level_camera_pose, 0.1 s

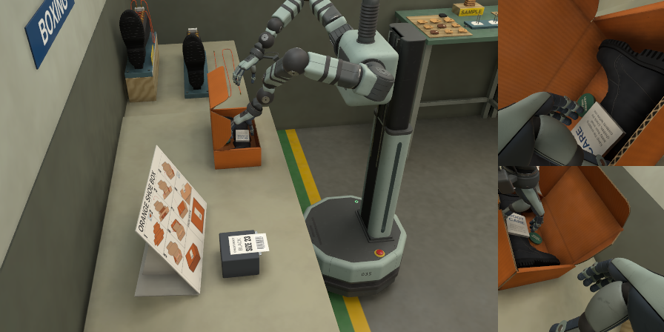R -30 943 1940, -14 98 -12, -79 -18 -58, 67, tips 13 -1 104, 18 79 106, 4 79 105, -11 79 102. L -46 1058 1698, 0 100 -1, 100 0 3, 72, tips 13 3 105, 18 -82 105, 3 -82 106, -11 -82 102. Base. Camera 1890, -1 58 81, 100 1 0
R492736735486598488421482442067t500500500i500500500m500500500r500500500 L488765675500600499600500503072t500500500i500500500m500500500r500500500 B500500500

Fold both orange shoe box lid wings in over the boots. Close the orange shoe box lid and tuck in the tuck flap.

R492734734487598486421481441069t500498500i500502500m500502500r500502500 L489762674500600499600500503071t500499500i500501500m500499500
